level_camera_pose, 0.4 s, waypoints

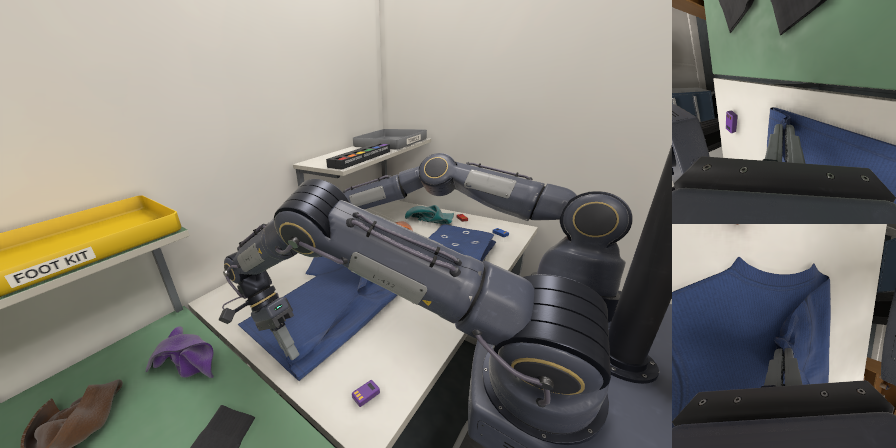R 46 526 806, 35 87 -35, 62 -50 -61, 2. L -149 528 506, 41 82 -40, -58 58 57, 4. Base. Camera 563, -4 41 91, 100 9 0
R511631451535587465562450439002 L463632377541582460442558557004 B500500500

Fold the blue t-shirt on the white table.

R511631451535587466562451438017 L463632377539583461441555558009
